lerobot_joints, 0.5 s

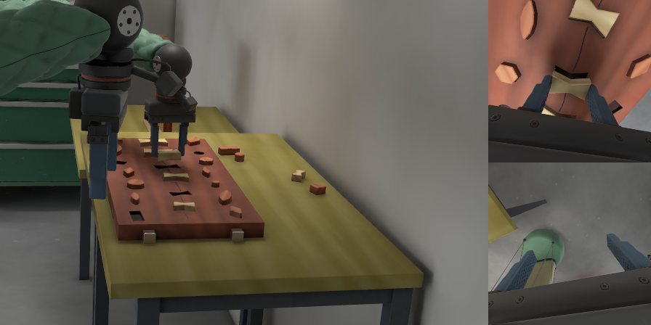R joints 96 88 -77 132 -77 103 -135, 493 -465 233, 0 0 -100, 0 -100 0, 110. L joints 83 74 -89 132 84 -87 -12, 553 345 39, 0 0 -100, -94 -33 0, 54. Torso joints 628. Base. Camera 605 -1499 568, 7 96 -28, 100 -5 8
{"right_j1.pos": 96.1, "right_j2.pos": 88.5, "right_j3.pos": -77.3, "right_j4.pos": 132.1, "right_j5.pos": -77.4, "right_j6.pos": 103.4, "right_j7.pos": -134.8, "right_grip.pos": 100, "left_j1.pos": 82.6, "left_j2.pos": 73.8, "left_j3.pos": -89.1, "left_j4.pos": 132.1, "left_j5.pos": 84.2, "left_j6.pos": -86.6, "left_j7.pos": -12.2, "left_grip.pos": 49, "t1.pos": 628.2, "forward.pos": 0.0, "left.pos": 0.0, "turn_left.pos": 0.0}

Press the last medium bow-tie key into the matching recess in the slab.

{"right_j1.pos": 96.1, "right_j2.pos": 88.5, "right_j3.pos": -77.3, "right_j4.pos": 132.1, "right_j5.pos": -77.4, "right_j6.pos": 103.4, "right_j7.pos": -134.8, "right_grip.pos": 100, "left_j1.pos": 80.1, "left_j2.pos": 73.5, "left_j3.pos": -90.0, "left_j4.pos": 131.6, "left_j5.pos": 81.3, "left_j6.pos": -84.4, "left_j7.pos": -12.2, "left_grip.pos": 40, "t1.pos": 628.2, "forward.pos": 0.1, "left.pos": 0.0, "turn_left.pos": 0.0}
